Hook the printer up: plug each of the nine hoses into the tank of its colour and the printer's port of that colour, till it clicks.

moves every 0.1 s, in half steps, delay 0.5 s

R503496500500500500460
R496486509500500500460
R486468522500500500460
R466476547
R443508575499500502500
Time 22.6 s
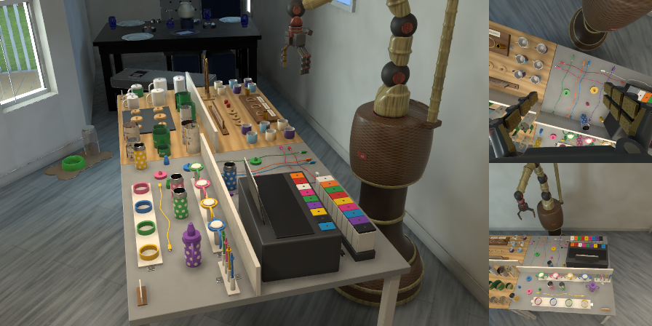C528 R557666790500600500556500417132e657564790

R431542595499500502460
R428558603499500504460
R442560596500512507460
R467554582500530507460
R488538561501550506460
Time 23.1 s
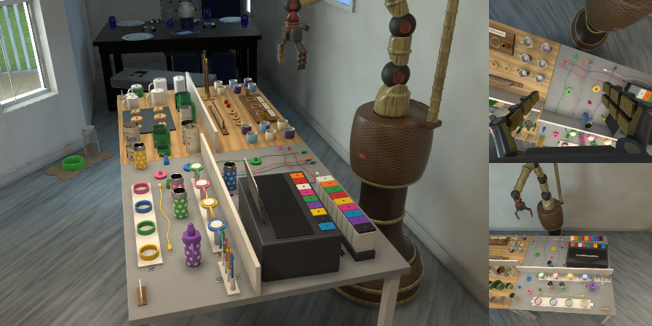C528 R548665800500600498557499418117e650565792

R502522538502562504460
R505514524502568504460
R507514517500570503462
R507512515502572501500
R508510516502570501500
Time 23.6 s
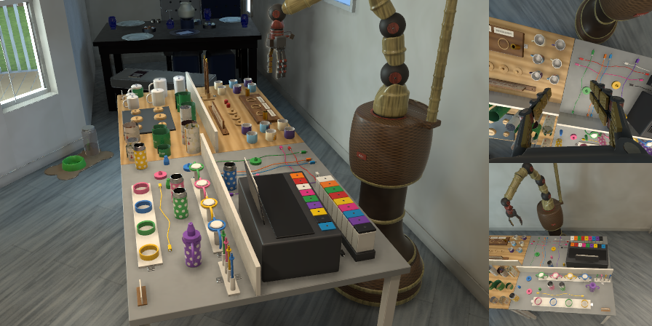C528 R537678820497600497540499408075e635571800

R511508515502570501500
R514508515502570501500
R517508515502570501500
R515510513502570501500
R515508513500572503500
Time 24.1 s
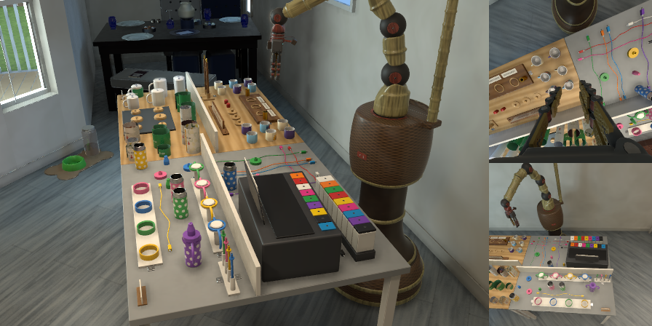C528 R537682826495600501473500404028e635572801

R516508512502572501500
R519506511502570501500
R519508511502570501500
R519506511502570501500
R520506510500570500500
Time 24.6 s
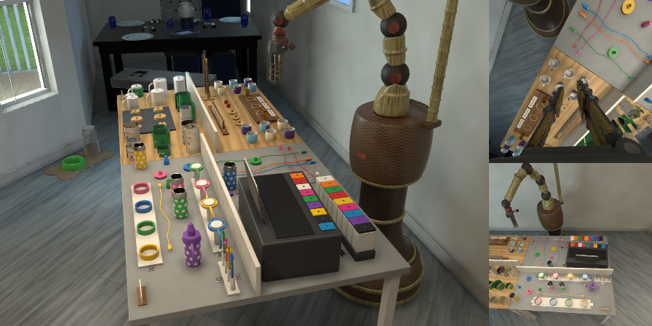C528 R540685829496600505426500433028e635572801

R520506510500570500500
R520508510502570501500
R520508510503570500500
R521506508503570500500
R520506510500572500500
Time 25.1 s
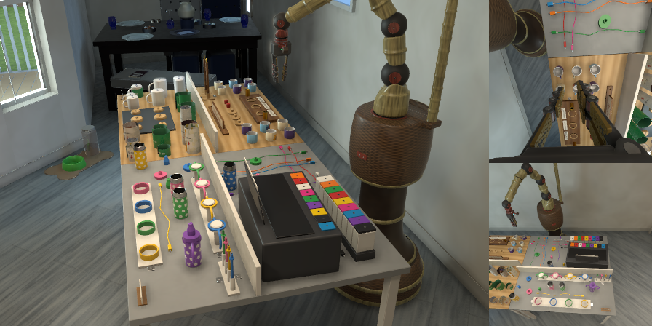C528 R544688833499600507401500489028e635572802

R520506510500572500500
R520506510500570500500
R521508508502570501500
R525512510502570501500
R531518515501570498500
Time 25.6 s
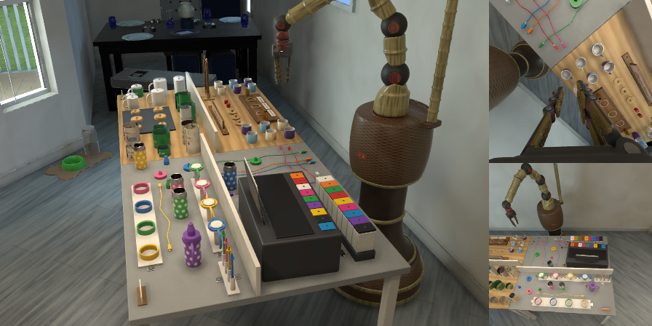C528 R549691835504600506417500556028e635573803

R540536519501554498500
R551560525500530500500
R546572521
R528568513
R510548503
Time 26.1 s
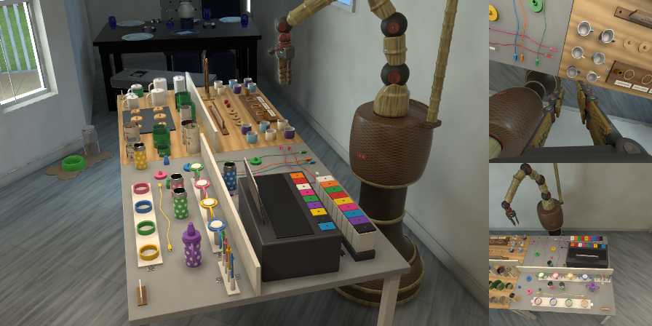C528 R554694838508600503459500591028e635573805

R504522498
hold
hold
hold
hold
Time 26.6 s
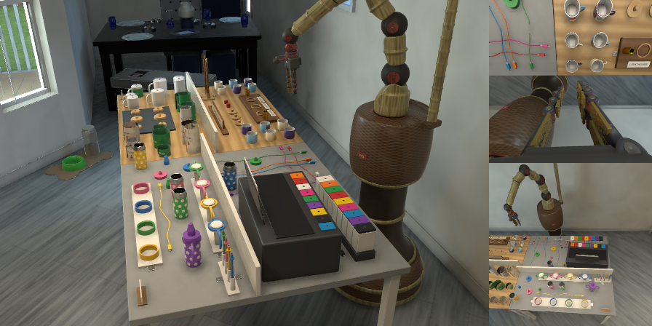C528 R562711843508600502472500596028e632577809

hold
R503494500
hold
hold
hold
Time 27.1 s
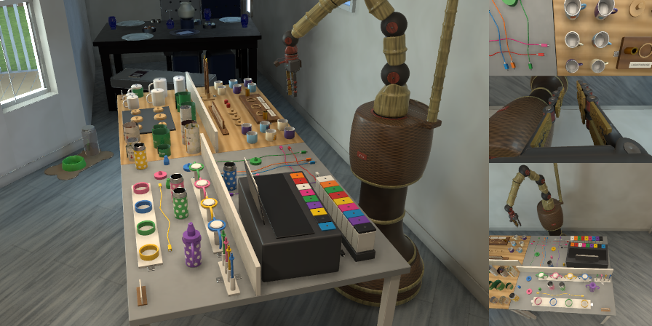C528 R562711843508600502472500596028e632577809

hold
B501501500
B504506500
B509516500
B515527500
B521537500
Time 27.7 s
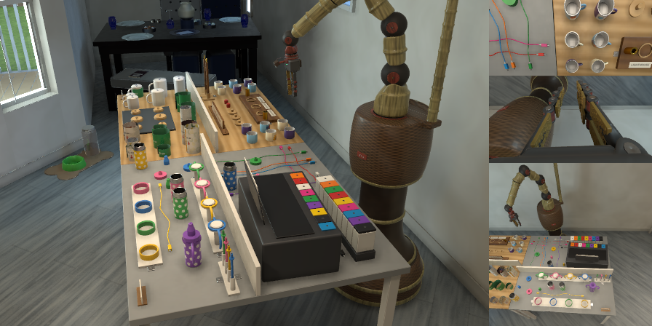C528 R562711843508600502472500596028e632577809

B526546500
B530553501
B533557501
B534559500
B534559500
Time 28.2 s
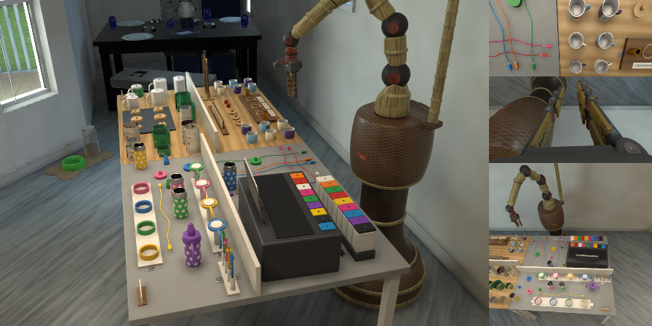C528 R562711834508600502472500596028e633576797

B533557500
B530553501
B526546500
B521537500
B516527500
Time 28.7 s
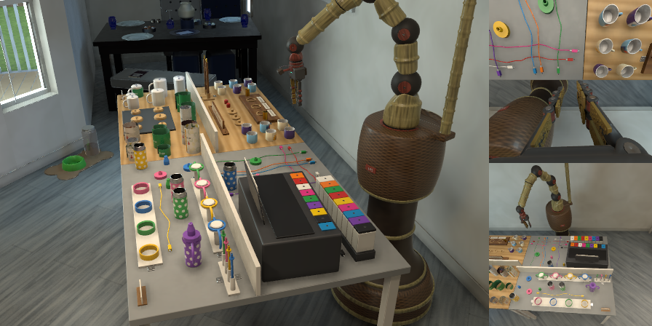C528 R565711801508600503472500596028e636577764

B510516501
hold
hold
hold
hold
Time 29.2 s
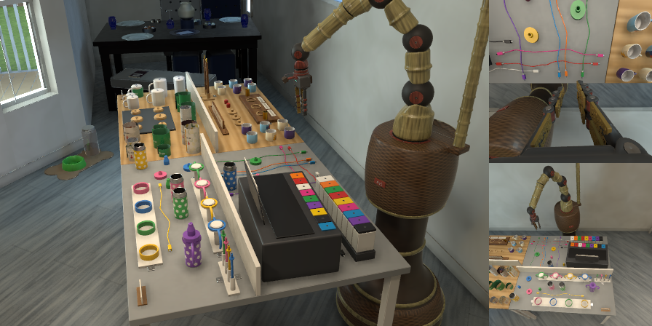C528 R567710773508600503471500596028e638577740

hold
hold
R504496498
hold
hold
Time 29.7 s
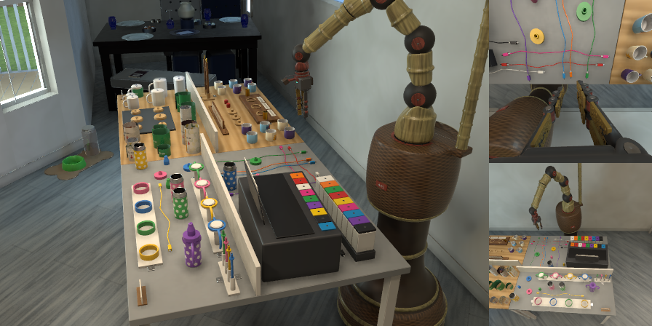C528 R567711772508600502471500596028e637577738

hold
R510526493
R518560486
R525596479501500496500
R526610477502500494500
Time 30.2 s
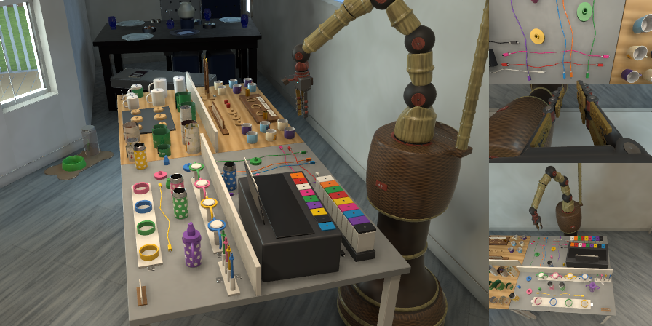C528 R567711771508600502471500596028e637577738

R529624474503502492500
R526626477503502492500
R522618479503502492500
R518604486
R511586491501500498500
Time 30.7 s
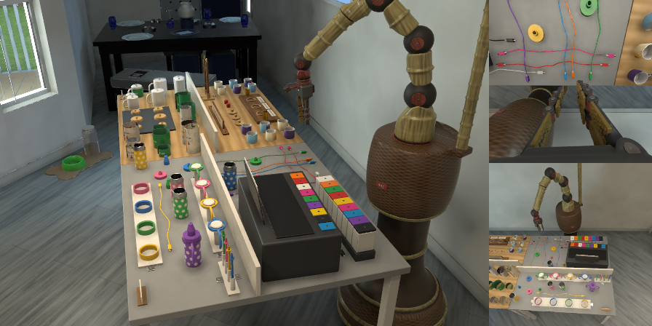C528 R570725769510599503471500596028e630583740

R507566497
R503536500
hold
hold
hold
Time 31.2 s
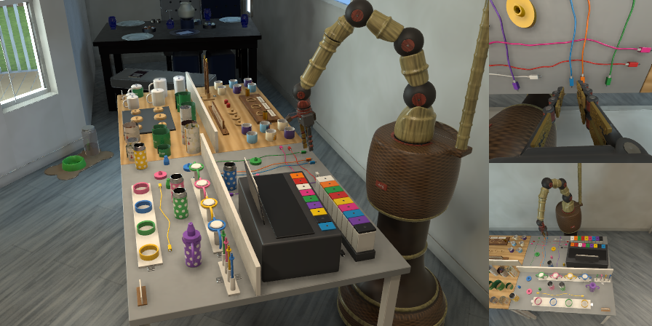C528 R575758764517598505473500596028e613599743

hold
hold
R502498501
R505502504499498502500
R505506504
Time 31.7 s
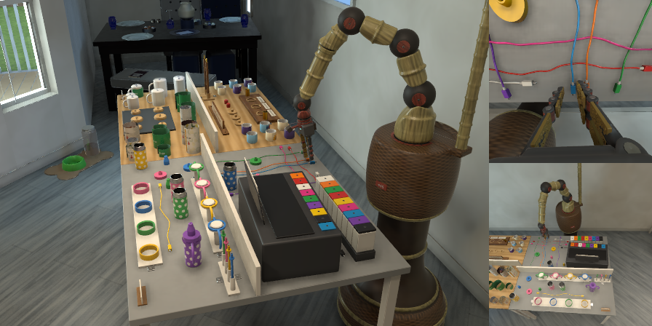C528 R576763764517598505473500596028e611602744

R504508501500498500500
R503508500
R501506498
R502506501
R502506501
R503508500
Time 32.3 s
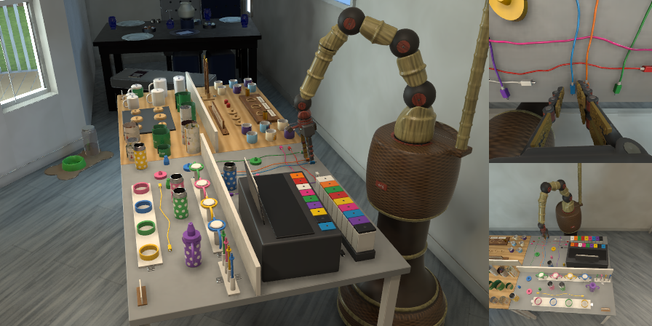C528 R576764764516599504472500596028e610603745

R503508500
R503508500
R503508500
R503508500
R503508500
